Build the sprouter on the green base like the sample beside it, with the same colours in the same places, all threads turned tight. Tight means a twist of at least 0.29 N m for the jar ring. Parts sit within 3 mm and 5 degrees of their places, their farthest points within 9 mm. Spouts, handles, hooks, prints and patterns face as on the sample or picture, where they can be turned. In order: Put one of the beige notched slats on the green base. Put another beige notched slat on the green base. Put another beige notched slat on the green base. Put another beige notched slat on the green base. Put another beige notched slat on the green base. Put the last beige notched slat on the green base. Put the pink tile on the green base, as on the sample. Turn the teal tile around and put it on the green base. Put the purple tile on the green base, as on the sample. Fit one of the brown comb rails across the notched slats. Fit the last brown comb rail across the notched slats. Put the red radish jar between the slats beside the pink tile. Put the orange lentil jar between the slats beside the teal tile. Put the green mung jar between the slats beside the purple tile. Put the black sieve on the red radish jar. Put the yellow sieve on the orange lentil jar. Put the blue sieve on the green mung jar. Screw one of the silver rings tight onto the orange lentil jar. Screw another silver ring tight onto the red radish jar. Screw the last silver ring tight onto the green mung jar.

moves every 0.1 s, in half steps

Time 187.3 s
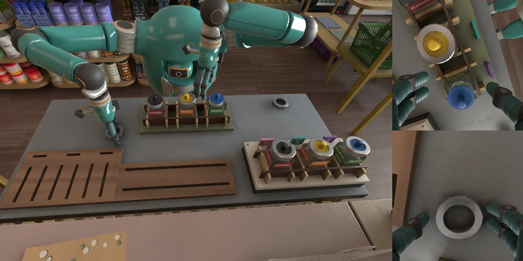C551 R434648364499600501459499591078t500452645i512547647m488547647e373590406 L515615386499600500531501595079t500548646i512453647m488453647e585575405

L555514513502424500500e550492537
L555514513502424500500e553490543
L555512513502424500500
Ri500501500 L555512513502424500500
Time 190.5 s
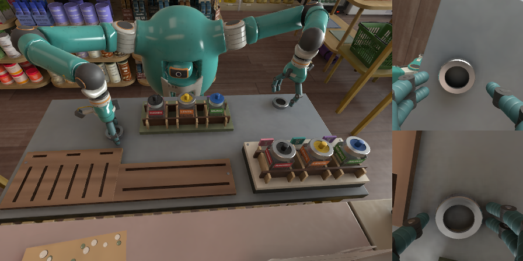C551 R434648365499600501459499591078t500452645i512547647m488547647e373590406 L597640407500600501541501409079t500548646i512453647m488453647e626588475

Rt500505500i500495500m500495500
Ri500495500m500495500
Rt500504500i500495500m500495500
Rt500504500i500495500m500495500
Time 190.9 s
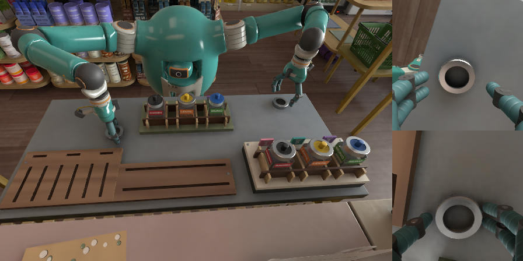C551 R434648365499600501459499591067t500457645i512541646m488541647e373590406 L597640407500600501541501409079t500548646i512453647m488453647e626588475

Rt500505500i500495500m500495500
Rt500505500i500495500m500495500
Rt500505500i500495500m500495500
Rt500505500i500495500m500495500
Rt500499500i500499500m500495500
Rt500505500i500497500m500497500
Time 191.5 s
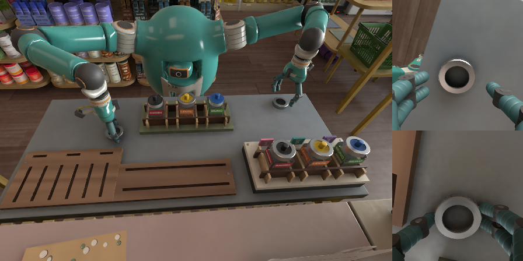C551 R434648365499600501459499591058t500461646i512537647m488536647e373590406 L597640407500600501541501409079t500548646i512453647m488453647e626588475

Rt500514498i500490499m500491499
Rt500523495i500484497m500485497
Rt500523494i500483497m500483497
R500498500t500523494i500481496m500481496
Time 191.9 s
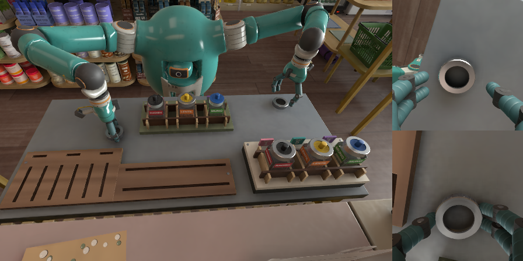C551 R434648365499600501459499591054t500465645i512536647m488536647e373590406 L597640407500600501541501409079t500548646i512453647m488453647e626588475

R502478500
R504454500
R510428503 L500500500
R519414509502500498500e514470497
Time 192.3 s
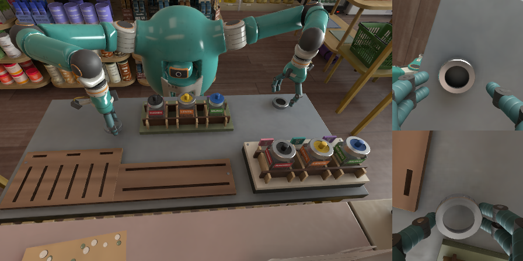C551 R435636365499600501459499591054t500465645i512536647m488535647e374587406 L597640407500600501541501409079t500548646i512453647m488453647e626588475

R533410516504500496500e522464493
R547418521504500496500e531466484
R562430526504500496500e535474478
R572442532504500494500e541474475
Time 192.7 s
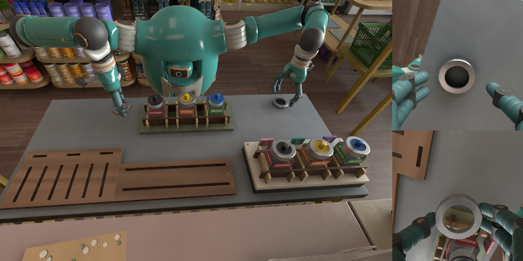C551 R447619370502600503459498591054t500465645i512536647m488535647e380580403 L597640407500600501541501409079t500548646i512453647m488453647e626587475

R578454535505500492500e543476475
R584466537505500492500e545478475
R584484537505500492500
R578504535505498492500
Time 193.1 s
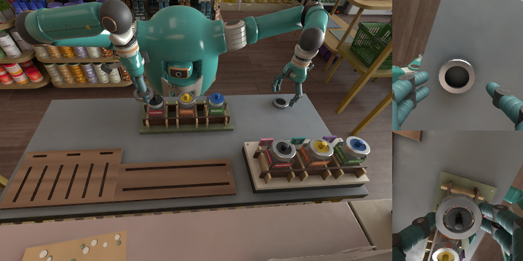C551 R464614379508599507459497591054t500465645i512536647m488535647e390575398 L597640407500600501541501409079t500548646i512453647m488453647e626588475

R552524523504500494500
R523534509
R504526502
hold
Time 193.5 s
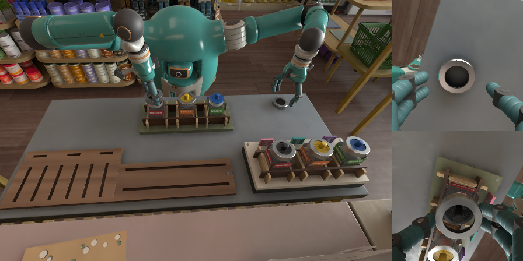C551 R469619381510599508459497591054t500465645i512536647m488535647e393577395 L597640407500600501541501409079t500548646i512453647m488453647e626588475

R500500500 L500500500
hold
R500500500
R500506500
R500510500
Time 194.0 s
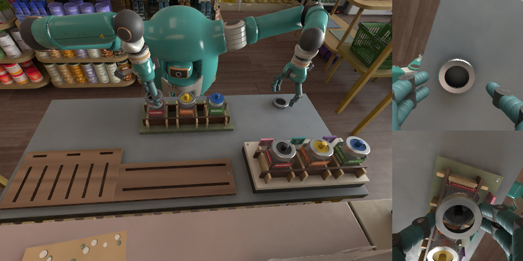C551 R469620381510599508459497591054t500465645i512536647m488535647e393577395 L597640407500600501541501409079t500548646i512453647m488453647e626588475

R500510500
R500508500
R502506502500500502500
R504504502498500504500
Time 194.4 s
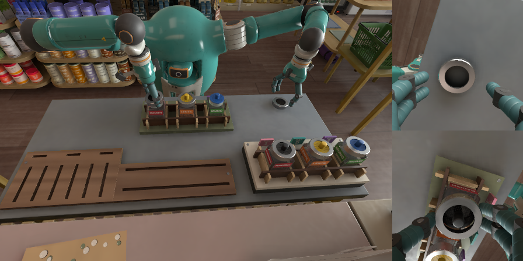C551 R470621381509599507459497591054t500465645i512536647m488535647e393578394 L597640407500600501541501409079t500548646i512453647m488453647e626588475

R504502502496500508500e516486497
R504504502495500512500
R504504502493500514500
R502506502495500512500
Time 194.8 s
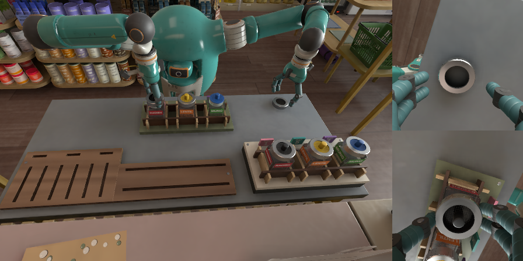C551 R470622381500600503459497591054t500465645i512536647m488535647e397576393 L597640407500600501541501409079t500548646i512453647m488453647e626587475

R502504500496500508500
R500506500
hold
hold
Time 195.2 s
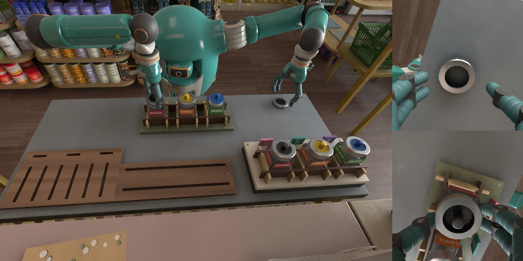C551 R470623381498600502459497591054t500465645i512536646m488535647e399575393 L597640407500600501541501409079t500548646i512453647m488453647e626587475

R500502500500542500500
R498502502500584502500e499482510
R498502502500600502500
R498502502500600500500
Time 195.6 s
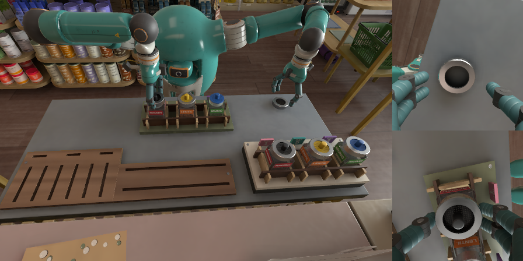C551 R470623381498600502517499599054t500465645i512536646m488535647e398572394 L597640407500600501541501409079t500548646i512453647m488453647e626587475

R498502500500602500500e495480514
R498502500500602500500
R500500500500600500500
R500500502500600500500e497480514
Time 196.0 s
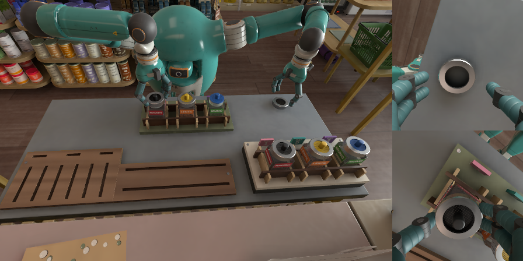C551 R470623382499600501580500559054t500465645i512536646m488535647e397569397 L597640407500600501541501409079t500548646i512453647m488453647e626587475

R500502502500602500500
R500502502500602500500e499478516
R500500502500600500500
R500500502500600500500
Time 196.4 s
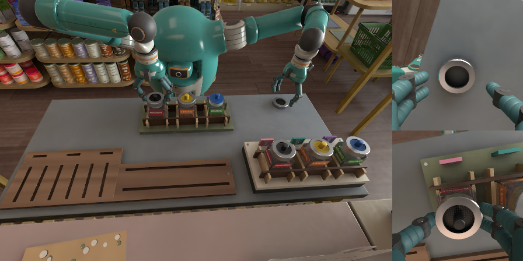C551 R470623382499600500599501487054t500465645i512536646m488535647e397564400 L597640407500600501541501409079t500548646i512453647m488453647e626588475

R502500500500602498500e503478514
R502500500500602498500
R502500500500600500500
R502500500500600500500e511478513
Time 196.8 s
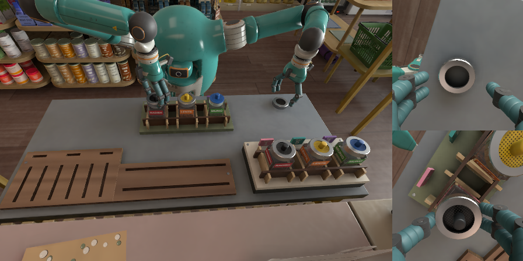C551 R470623382499600499563500422054t500465645i512536646m488535647e398560403 L597640407500600501541501409079t500548646i512453647m488453647e626587475

R502500500500602500500
R502500500500602500500e506488506
R502500500500600498500
R502500500500600498500e504500498
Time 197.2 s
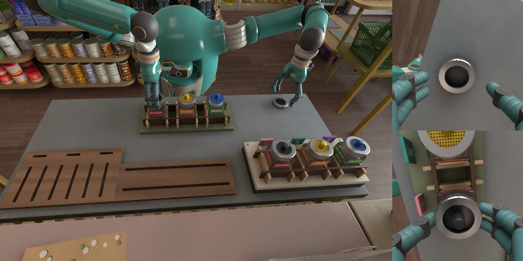C551 R470623382498600498491498400054t500465645i512536646m488535647e400556405 L597640407500600501541501409079t500548646i512453647m488453647e626587475

R502500500500602500500
R502500498500602500500e508498498
R502500498500600500500
R500500498500602500500
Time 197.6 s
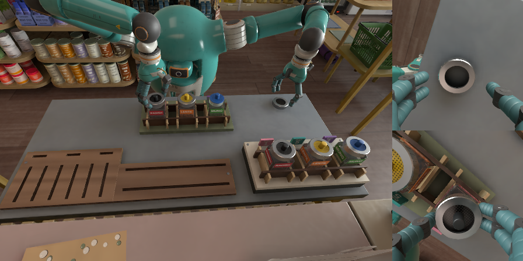C551 R470623382496600499425497434054t500465645i512536646m488535647e401556404 L597640407500600501541501409079t500548646i512453647m488453647e626587475

R500500498500602500500
R502500498500594500500
R502500500500558500500
R500500500498520500500
